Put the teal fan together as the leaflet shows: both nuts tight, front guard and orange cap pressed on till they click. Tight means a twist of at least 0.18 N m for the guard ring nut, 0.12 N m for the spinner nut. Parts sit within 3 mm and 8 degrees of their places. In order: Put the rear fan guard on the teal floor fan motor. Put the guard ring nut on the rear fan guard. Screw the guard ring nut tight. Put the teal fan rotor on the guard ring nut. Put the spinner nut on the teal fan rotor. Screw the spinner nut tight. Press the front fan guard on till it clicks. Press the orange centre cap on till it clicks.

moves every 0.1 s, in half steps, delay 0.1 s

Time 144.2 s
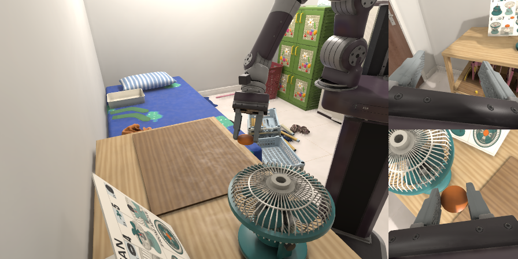C528 R533586388479574436405500531044e582486439 L674596341433508426431530566094e736537350

R541474395498470500500
R542484399498470500500
R538490418498476500500
R530494441498482500500
R518496467498490500500
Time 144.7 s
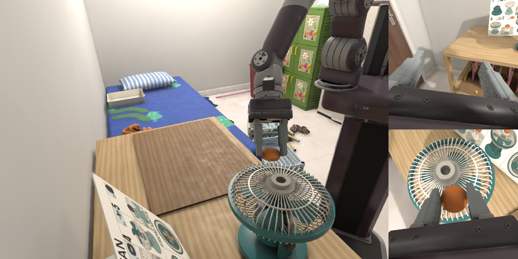C528 R543582363496575433400501507044e583485427 L674596341433508426431530566094e736537350

hold
hold
hold
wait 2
R501496502
hold
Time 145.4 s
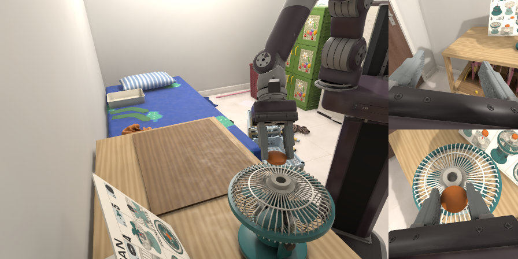C528 R545581360498574433400501504044e583485425 L674596341433508426431530566094e736536350

hold
R500500502
hold
R500498500
R500498484
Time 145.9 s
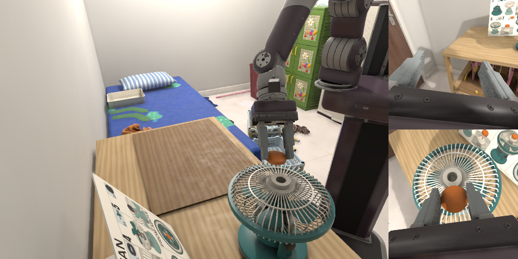C528 R545581360498574433400501504044e583485425 L674596341433508426431530566094e736536350

R500498467
R498498456
R498498454
R499504463498500501500
R499508477
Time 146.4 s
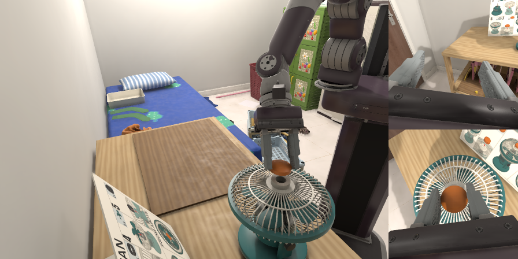C528 R544582350498574433400501504044e582487420 L674596341433508426431530566094e736536350

R500510490
R500512500
R500514502
R500514502
R500512502
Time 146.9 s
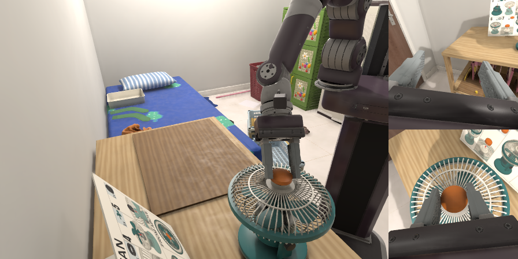C528 R544586348498574432400501504044e580491417 L674596341433508426431530566094e736536350

R500512502
hold
hold
R500508502
R500504502
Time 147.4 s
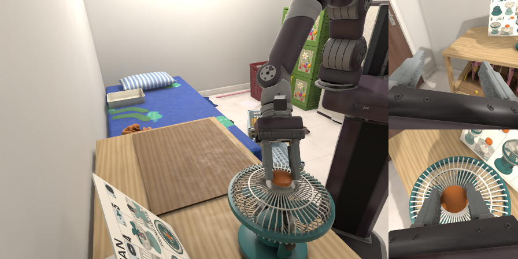C528 R544586348498573432400501504044e580491417 L674596341433508426431530566094e736537350

R500500502
R500496502
R500494502
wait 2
R501498502
hold
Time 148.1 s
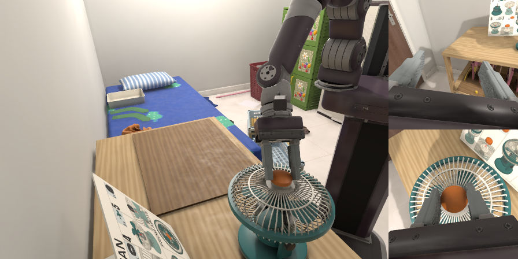C528 R544586348498574432400501504044e580491417 L674596341433508426431530566094e736536350

hold
hold
R501498502500500500526
hold
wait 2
R499490504
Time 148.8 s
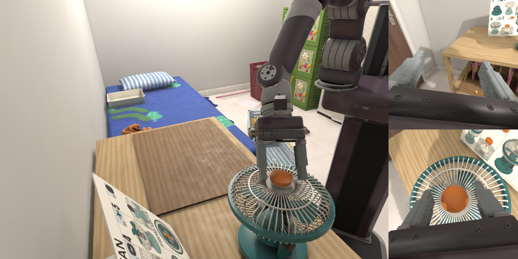C528 R545586348498574433400501504070e580491417 L674596341433508426431530566094e736536350

R499466504
R499442512
R503432531
R504434554
R502444577
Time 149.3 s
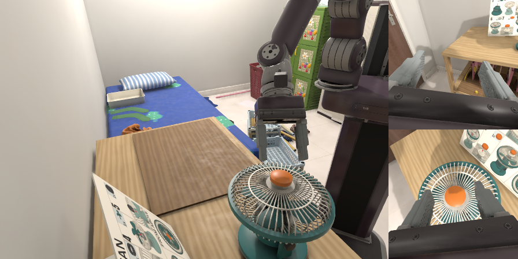C528 R544573352497574432400500504070e584484422 L674596341433508426431530566094e736537350

R502454589
R504458589
R504464579
R505474559
R504486536
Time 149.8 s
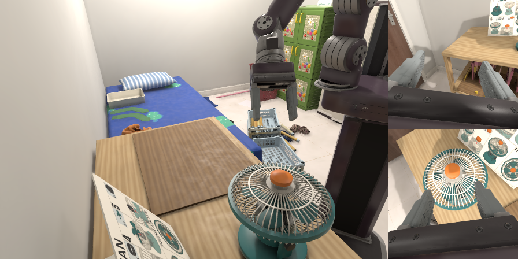C528 R545561373497573432400500504070e593474436 L674595341433508426431530566094e736537350

R501494515
hold
R500500502502500500500
hold
hold
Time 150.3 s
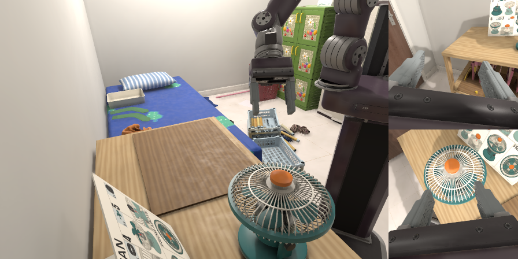C528 R545560376497574433400500504070e595473439 L674596341433508426431530566094e736536350

hold
hold
hold
hold
hold
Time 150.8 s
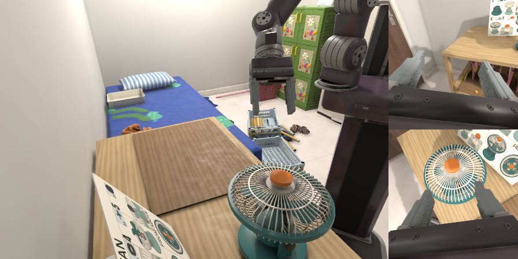C528 R545560376497574433400500504070e595473439 L674596341433508426431530566094e736536350

hold
hold
hold
hold
hold
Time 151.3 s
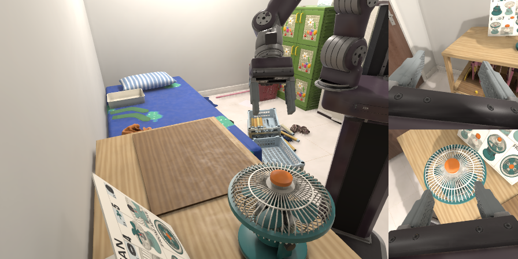C528 R545560376497574433400500504070e595473439 L674596341433508426431530566094e736536350

done
